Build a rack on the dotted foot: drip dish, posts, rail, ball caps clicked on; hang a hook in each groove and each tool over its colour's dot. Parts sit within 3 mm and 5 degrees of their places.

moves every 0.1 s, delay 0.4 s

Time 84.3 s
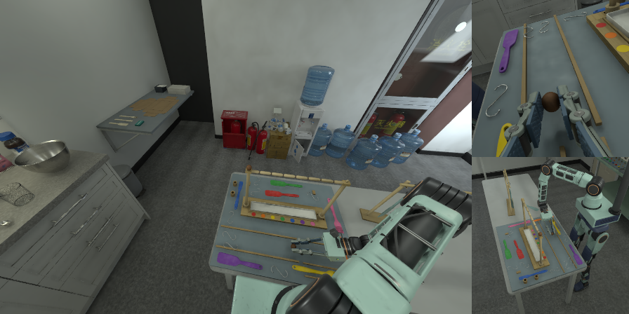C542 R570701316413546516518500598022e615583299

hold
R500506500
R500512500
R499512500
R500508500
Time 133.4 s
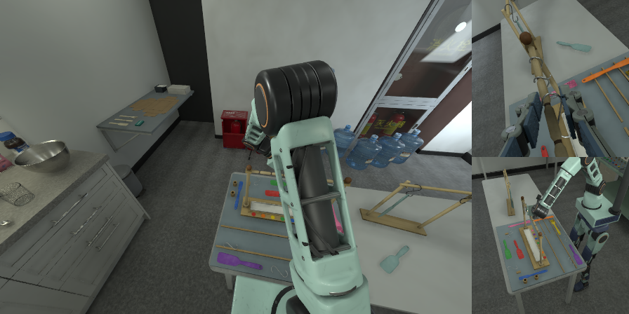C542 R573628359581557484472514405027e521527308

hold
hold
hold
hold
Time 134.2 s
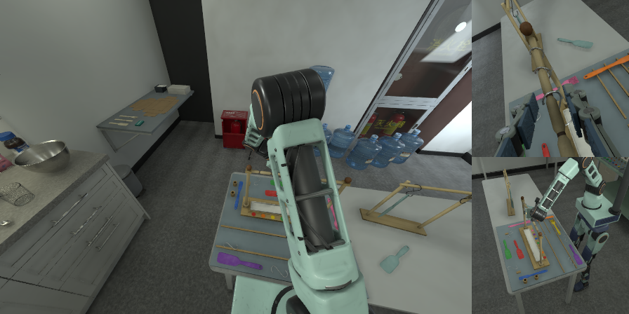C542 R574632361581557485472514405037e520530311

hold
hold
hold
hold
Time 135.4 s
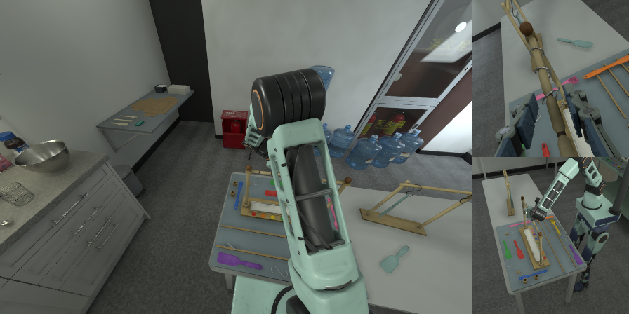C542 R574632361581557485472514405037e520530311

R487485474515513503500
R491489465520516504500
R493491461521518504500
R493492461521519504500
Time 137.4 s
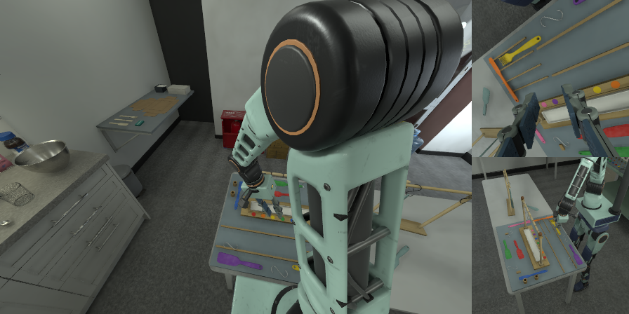C542 R535645326542590488421543544034e520513283

R473531494508527507500
R472530495507528508500
R472530496506528508500
R473530495506527508500
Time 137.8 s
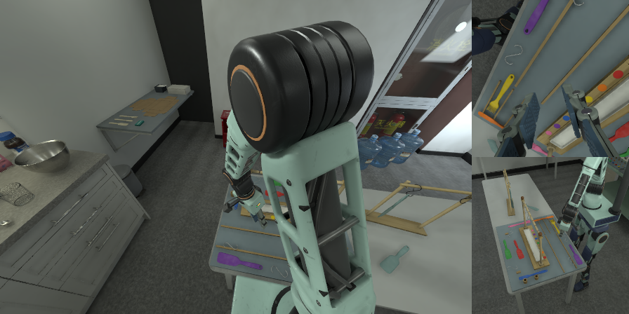C542 R523659324531595491443526578034e512517288

R473530496507527508500
R473529495507527507500
R474528495506526507500
R476527496506525507500
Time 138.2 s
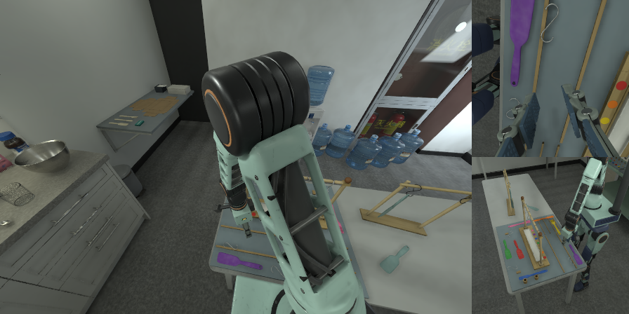C542 R511673322518598492480512597034e505523295

R482520497505519505500
R487513498503512504500
R493507499501506503500
R498502500
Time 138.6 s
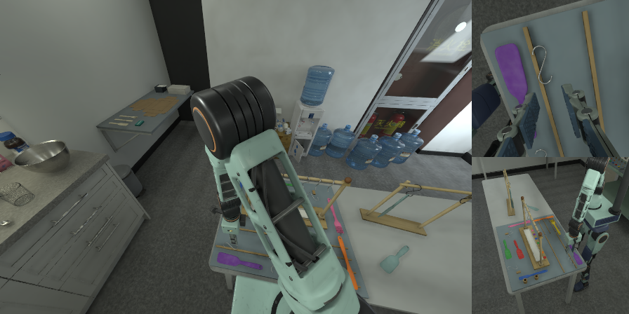C542 R499686320506600497520502598034e500531301

hold
hold
hold
hold
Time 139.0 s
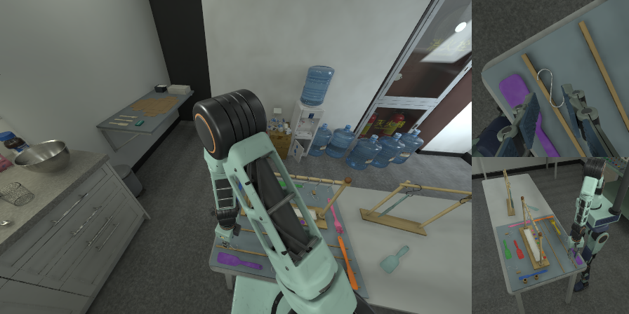C542 R493692319500600501541499591034e499536306

hold
B500499500
B500495500
B500489500
B500482500
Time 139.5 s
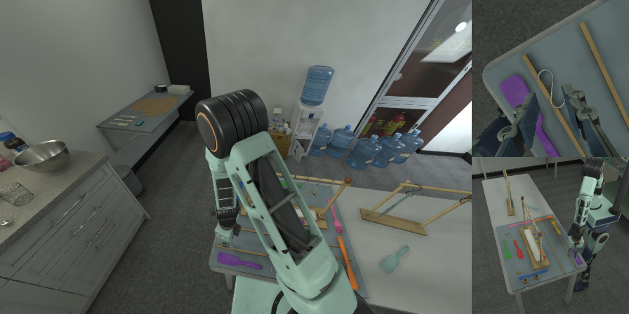C542 R493692319500600501540499592034e499536307

B500477500
B500473500
B500469500
B500467500
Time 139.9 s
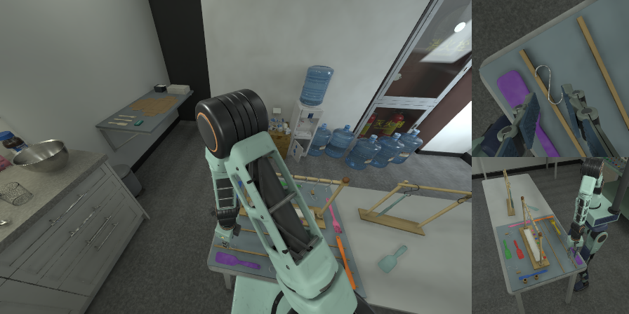C542 R493692319500600501540499592034e499536307

B501466500
B501465500
B500465500
B500467500
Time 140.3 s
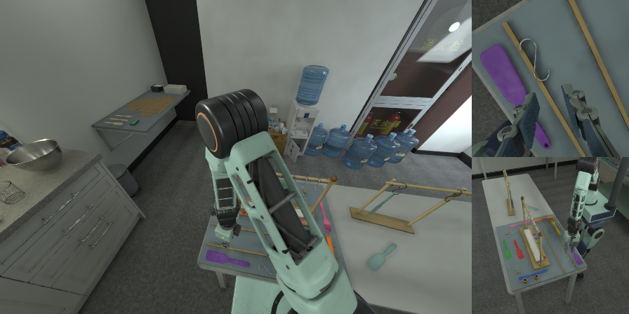C542 R493692319500600501540499592034e498536307

B500470500
B500474500
R500500500 B500478500
B500482500
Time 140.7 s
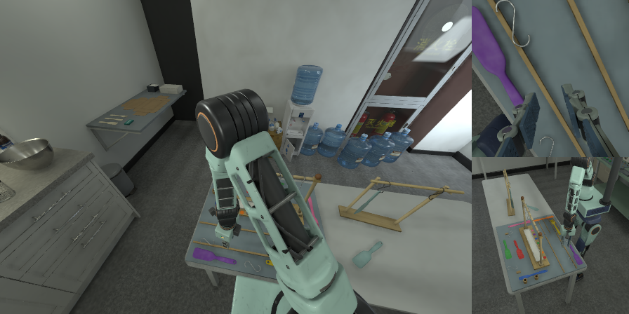C542 R493692319499600501540499592034e497536307

B500488500
B500494500
hold
hold
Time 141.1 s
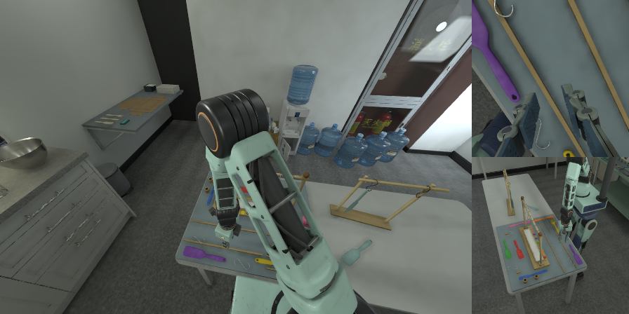C542 R493692319499600501540499592034e498536307

hold
hold
R500500501500501500479
R502500509502505500500
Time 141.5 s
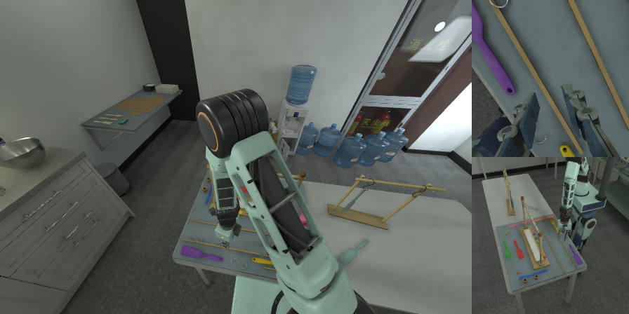C542 R493692319499600501540499592034e500536307

R504500519504510501500
R506501531506516501500
R506501539508521502500
R501500536510523502500
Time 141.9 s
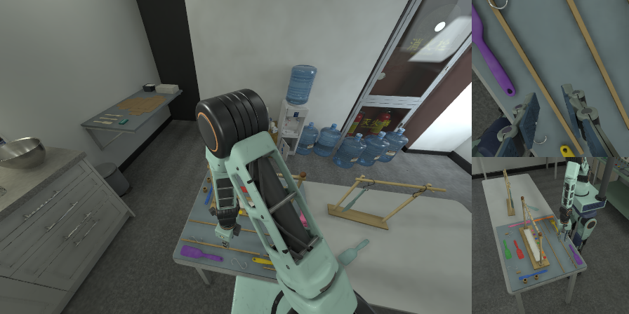C542 R493692319499600501542499591032e499536307

R496500530510524503500
R486501517510525504500
R477501505510524505500
R468502491511524506500e480506491
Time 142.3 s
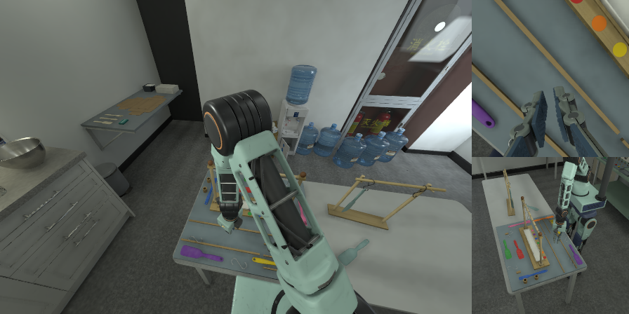C542 R495693334499599512564492576013e501537309

R462502483511523507500e475508488
R458502480511523508500
R459502479510523507500
R461503480509522507500
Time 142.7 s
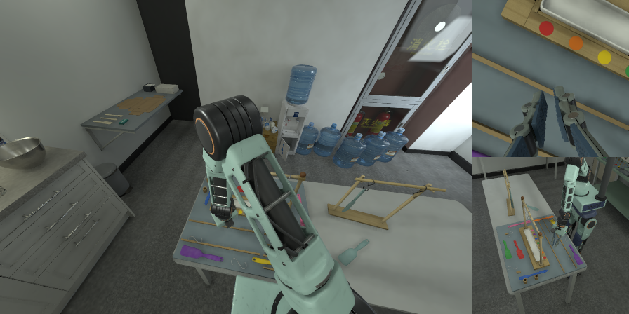C542 R488693339500596527588487546013e498539309

R465502481509519507500
R473501485507515505500
R483501490504510503500
R492501496502505502500
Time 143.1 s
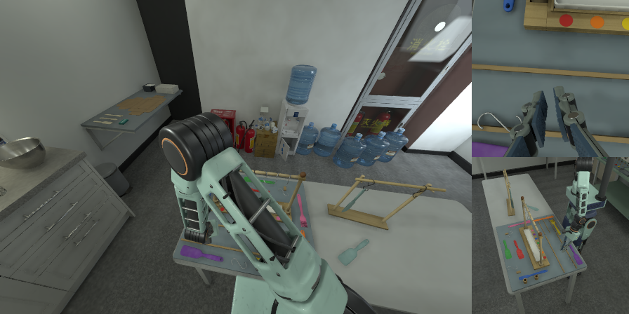C542 R470694331502591542599493510013e485543302

hold
hold
R500500500
hold
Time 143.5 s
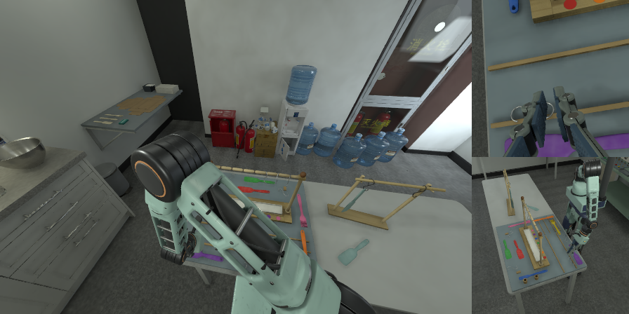C542 R460695325506587549599499489013e476548296

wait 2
R500508500
R499517500
R499520500
R499517500
R500513500
